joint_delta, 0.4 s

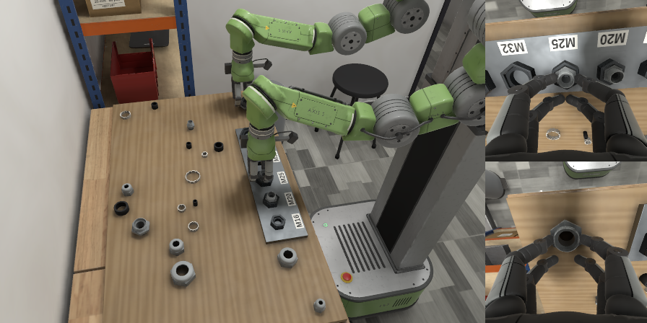R joints 4 -14 70 48 133 130 41, 506 -228 44, 0 0 -100, 4 100 0, 36, tips 19 -25 148, 18 27 148, -18 21 146, -18 -21 146. L joints -11 -2 54 57 54 -139 -32, 525 108 55, 0 -1 -100, 10 99 -1, 24, tips 18 20 146, 18 -20 147, -18 -9 143, -18 7 143. Torso joints 770. Base. Camera 707 789 832, -14 -68 -72, -98 19 1

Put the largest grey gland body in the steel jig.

R500499502500499502499485t500509496i500485495m500492497r500508497 L504491537490525467521508t500505500i500495500m500488503r500514503 B500500500
